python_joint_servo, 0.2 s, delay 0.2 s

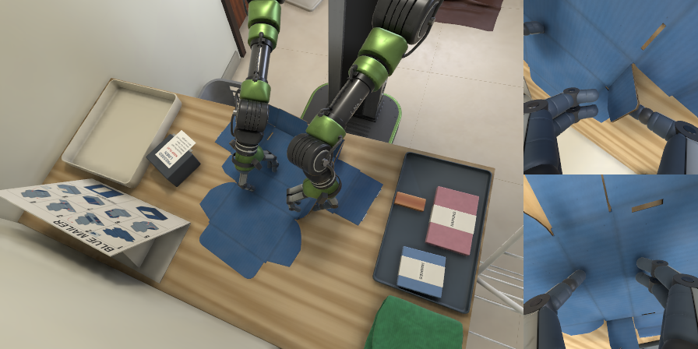R joints -16 15 63 -21 -42 -131, 597 -80 19, 3 17 -99, -95 31 2, 71, tips 0 -45 144, 12 44 145, -12 43 145. L joints -15 26 52 -21 -80 -45, 646 85 52, 35 -28 -89, -31 87 -40, 30, tips 0 24 129, 12 -23 130, -12 -23 130. Torso joints 761. Base. Camera 856 230 884, -28 -33 -90, -43 88 -19
right.servo_j([-0.275, 0.263, 1.092, -0.368, -0.734, -2.291])
right.gripper.move(0.071)
right.move_thumb(0.000, -0.045, 0.144)
right.move_index(0.012, 0.044, 0.145)
right.move_middle(-0.012, 0.043, 0.145)
left.servo_j([-0.257, 0.457, 0.915, -0.358, -1.402, -0.782])
left.gripper.move(0.030)
left.move_thumb(0.000, 0.024, 0.129)
left.move_index(0.012, -0.023, 0.130)
left.move_middle(-0.012, -0.023, 0.130)
torso.move(0.761)
base.move(0.000, 0.000, 0.000)

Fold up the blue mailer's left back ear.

right.servo_j([-0.273, 0.273, 1.046, -0.369, -0.708, -2.280])
right.gripper.move(0.056)
right.move_thumb(0.000, -0.045, 0.145)
right.move_index(0.012, 0.036, 0.146)
left.servo_j([-0.352, 0.485, 0.882, -0.351, -1.433, -0.695])
left.move_index(0.012, -0.023, 0.131)
left.move_middle(-0.012, -0.023, 0.131)
torso.move(0.760)
